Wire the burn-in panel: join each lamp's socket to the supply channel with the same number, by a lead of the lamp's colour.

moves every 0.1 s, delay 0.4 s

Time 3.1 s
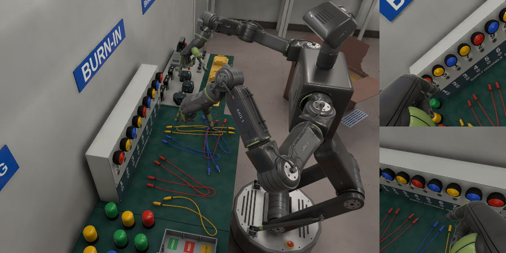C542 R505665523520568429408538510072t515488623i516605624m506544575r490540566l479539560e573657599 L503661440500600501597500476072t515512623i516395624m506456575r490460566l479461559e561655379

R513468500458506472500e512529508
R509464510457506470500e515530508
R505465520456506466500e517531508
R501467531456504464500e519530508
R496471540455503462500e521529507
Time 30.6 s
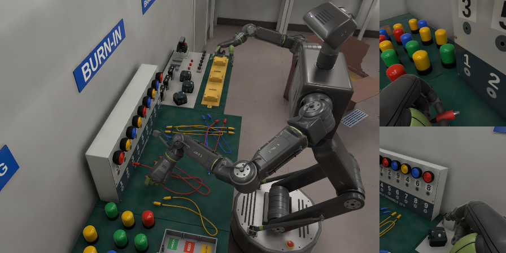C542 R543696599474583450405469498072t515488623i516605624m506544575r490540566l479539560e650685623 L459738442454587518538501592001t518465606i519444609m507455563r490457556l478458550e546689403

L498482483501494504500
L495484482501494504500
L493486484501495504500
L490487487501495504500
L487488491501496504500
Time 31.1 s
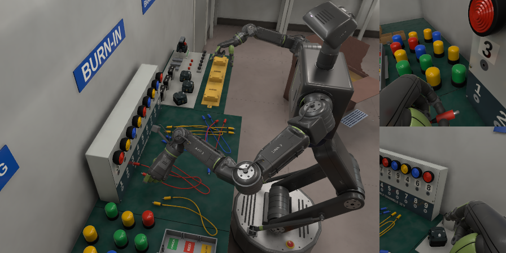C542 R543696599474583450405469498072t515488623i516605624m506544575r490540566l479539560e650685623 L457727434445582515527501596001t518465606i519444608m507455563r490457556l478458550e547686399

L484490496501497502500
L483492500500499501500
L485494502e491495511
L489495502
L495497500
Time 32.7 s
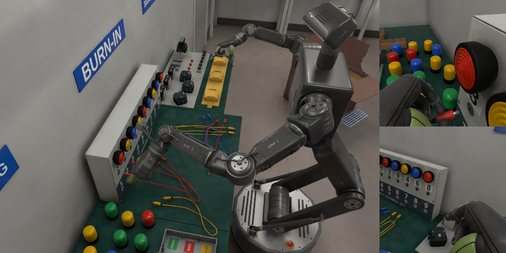C542 R543696599474583450405469498072t515488623i516605624m506544575r490540566l479539560e650685623 L442721430440579512520500598001t518465606i519444608m507455563r490457556l478458550e541683408

L496499500
L496498501i502509495
L497497501t502490495i502510494
L498495501t502488494i502512493
L498494501t503486493i503513492
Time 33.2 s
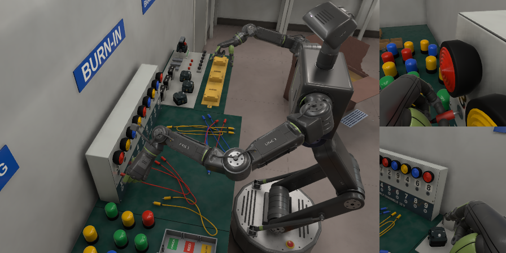C542 R543696599474583450405469498072t515488623i516605624m506544575r490540566l479539560e650685623 L438722431440579512520501598001t517465606i519444608m507455563r490457556l478458550e539683412

L498494502t504485492i503514491
L498494502t504483490i502516489
hold
hold
hold
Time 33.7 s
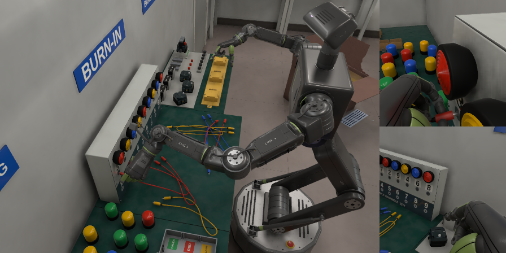C542 R543696599474583450405469498072t515488623i516605624m506544575r490540566l479539560e650685623 L437721431440579512520501598001t516465606i519444608m507455563r490457556l478458550e539683413

L499495504t505477485i505521484l500501501
L499494506t506475483i506523482
L497494507t506474482i506524481
L495494508l501500500
L493494509
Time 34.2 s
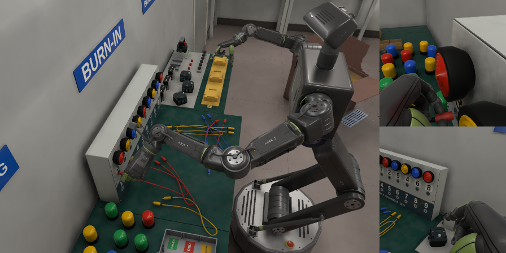C542 R543696599474583450405469498072t515488623i516605624m506544575r490540566l479539560e650685623 L437720431440579512520501598001t516465606i519444608m507455563r490457556l478458550e538682413

L492494510i506525480
L491495512501501501500
L492495512
L492495512
hold
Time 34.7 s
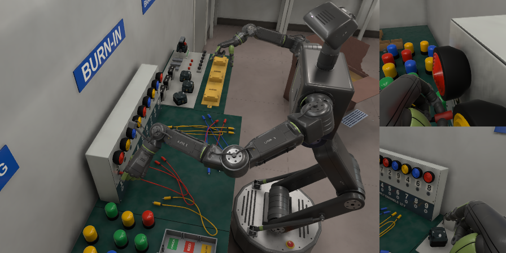C542 R543695598474583450405469498072t515488623i516605624m506544575r490540566l479539560e650685623 L436720432440579511519501598000t517464606i518443609m507455563r490457556l478458551e537682416

hold
L496497505500501501500t503487493i503516491
L500498500500500500500t501500500i500501500
L500499500t500502500i500498500
L500499501t500504500i499496500
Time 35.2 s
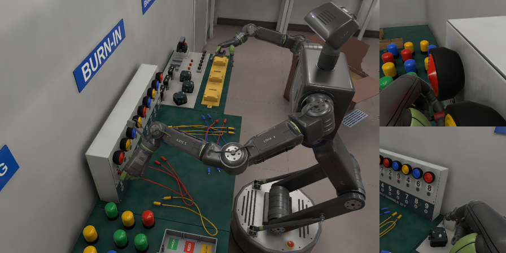C542 R543695598474583450405469498072t515488623i516605624m506544575r490540566l479539560e650685623 L436720433440579511518500598000t516462605i518442609m507455563r490457556l478458551e537682417

L505497500500500500500t500508501i499493499m500501503r500501502l500501501
L513493498t501507501i499494498m500501506r500503503l501503503
L522490495t501504501r500502506l501502505e510497477
L529489493500502500500i500500499m500500506r500501504e513496470
L532491492500505499500t501500500i500502500m500500505l500500502
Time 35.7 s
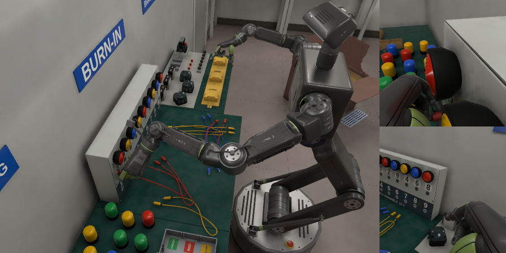C542 R542696599474583450405469498072t515488623i516605624m506544575r490540566l479539560e650685623 L436719433440579511518500598008t516469606i517436609m507455564r490458557l478459551e537682416

L532495493500509498500m500501505r500500502l500500502
L532497494500512497500
L534498495499513497500r500500502
L536498499499514497500r500500502l501500502
L538498505499515497500r500500502
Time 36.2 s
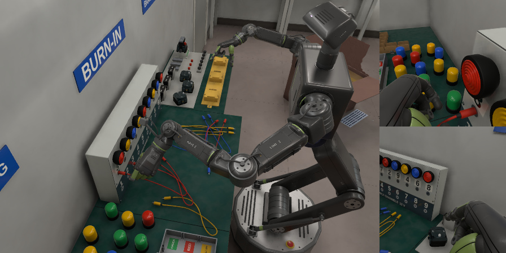C542 R543696599474582450405469498072t515488623i516605624m506544575r490540566l479539560e650685623 L450715430442580515525500597010t517471606i517435608m507456572r490459562l478461556e545681400

L540499510499516497500r500500502e524488474
L541499514498518497500r500500502l500500501e523486477
L540499517498518497500
L538499518498517497500
L534500517499514497500
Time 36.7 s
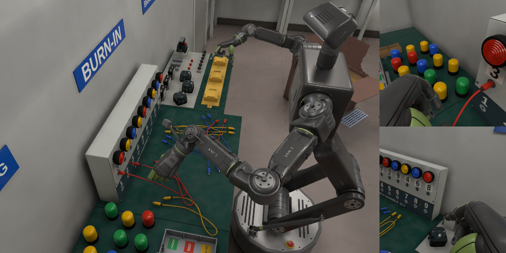C542 R543696599474583450405469498072t515488623i516605624m506544575r490540566l479539560e650685623 L470715431451583527549500587010t517471606i517435608m507457574r490459565l479461559e558677384

L528499514499511498500
L521499511499507499500
L516500508500504499500
L509500504
hold
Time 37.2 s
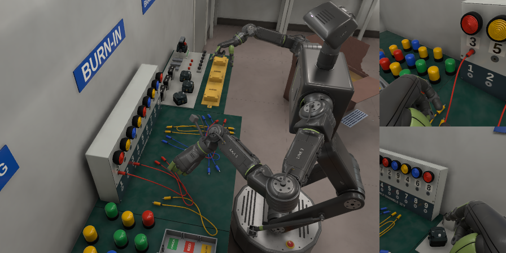C542 R543696599474583450405469498072t515488623i516605624m506544575r490540566l479539560e650685623 L491715441465586536572501569010t517471606i517435608m507457574r490459566l479461559e567672376

hold
hold
L499501505
L497504512
L494507520
L491510527
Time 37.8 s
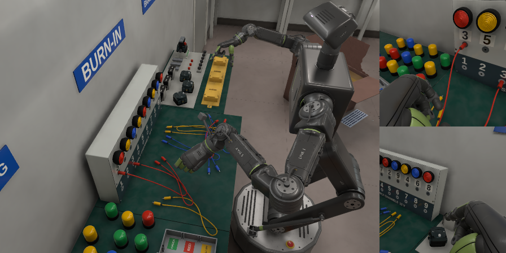C542 R543696599474583450405469498072t515488623i516605624m506544575r490540566l479539560e650685623 L494715443466586537574500568010t517471606i517435608m507457574r490459566l479461559e568672375

L489512533499500499500e472518527
L489513536e471517531
L489513533498500499500
L490514528
L490514524499499499500
